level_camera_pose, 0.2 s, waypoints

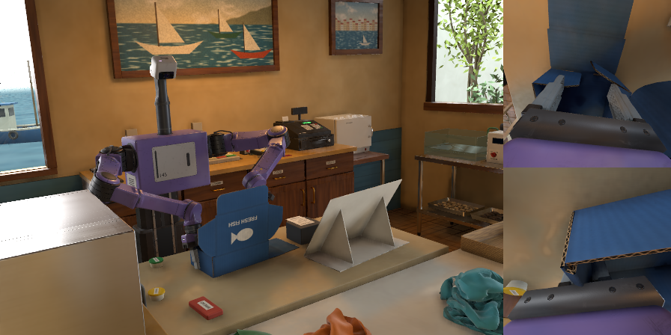R -227 705 1629, 16 95 -27, 82 3 57, 19. L -10 636 1762, 0 100 0, 53 0 -85, 80. Base. Camera 726, -1 20 98, 100 5 0
R443676657516595473582503557019 L498659690500600500553500415080 B500500500

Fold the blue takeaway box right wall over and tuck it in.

R443678656516594469583504556019 L498660690500600500553500415080
